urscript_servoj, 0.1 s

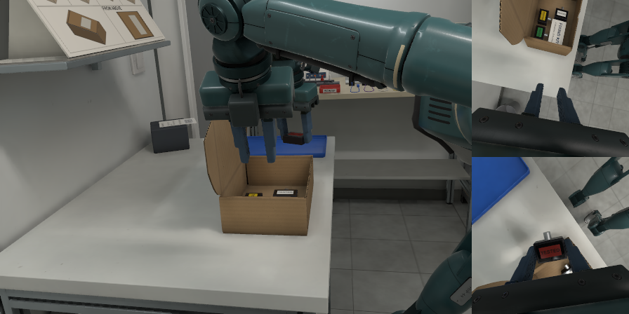R joints 106 20 -95 98 -73 101 11, 404 -68 113, -7 -20 -98, -92 40 -1, 49. L joints 132 70 -113 97 -55 94 -60, 415 328 201, 0 -38 -92, -100 -2 0, 26. Torso joints 382. Base. Camera 298 901 387, 24 -92 -31, -97 -23 -8
servoj([1.8521, 0.3470, -1.6523, 1.7190, -1.2771, 1.7583, 0.1983]) # right
rq_move(141) # right
servoj([2.2952, 1.2304, -1.9685, 1.6909, -0.9523, 1.6466, -1.0456]) # left
rq_move(195) # left
set_torso([0.382])
set_base([0.000, 0.000, 0.0000])

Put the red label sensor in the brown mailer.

servoj([1.8381, 0.1849, -1.6354, 1.5882, -1.2938, 1.7605, 0.1267]) # right
rq_move(164) # right
servoj([2.2952, 1.2312, -1.9683, 1.6908, -0.9518, 1.6466, -1.0461]) # left
